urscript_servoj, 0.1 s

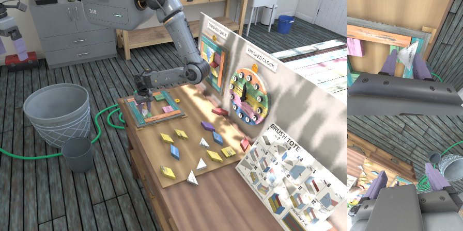R joints 129 11 -119 83 -75 41 158, 529 -77 635, 0 0 -100, 0 -100 0, 94. L joints 12 40 -103 111 -11 -69 -22, 28 121 98, -1 0 -100, 74 -67 -1, 39. Torso joints 755. Base. Camera 1057 757 1034, -71 -31 -63, -41 91 1
servoj([2.2543, 0.1883, -2.0829, 1.4507, -1.3046, 0.7074, 2.7521]) # right
rq_move(0) # right
servoj([0.2075, 0.6965, -1.7962, 1.9320, -0.1877, -1.2088, -0.3826]) # left
rq_move(150) # left
set_torso([0.755])
set_base([0.000, 0.000, 0.0000])

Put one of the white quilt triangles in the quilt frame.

servoj([2.2541, 0.1892, -2.0824, 1.4515, -1.3039, 0.7065, 2.7528]) # right
servoj([0.2103, 0.5463, -1.9470, 1.8578, -0.0426, -1.2763, -0.3713]) # left
rq_move(180) # left
